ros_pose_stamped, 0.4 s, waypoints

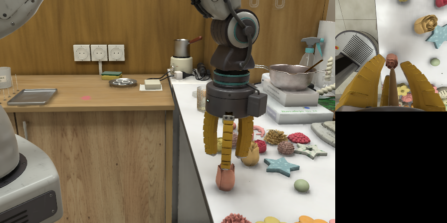R 434 -210 70, 1 0 -100, 87 -49 1, 45. Camera -61 -494 360, 71 62 -33, 66 -75 1
pose: {position: {x: 0.4341, y: -0.2101, z: 0.0696}, orientation: {x: 0.864, y: 0.503, z: 0.002, w: 0.004}}
gripper: {position: 0.0447}

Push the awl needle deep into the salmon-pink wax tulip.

pose: {position: {x: 0.4333, y: -0.2100, z: 0.0632}, orientation: {x: 0.864, y: 0.503, z: 0.003, w: 0.002}}
gripper: {position: 0.0436}
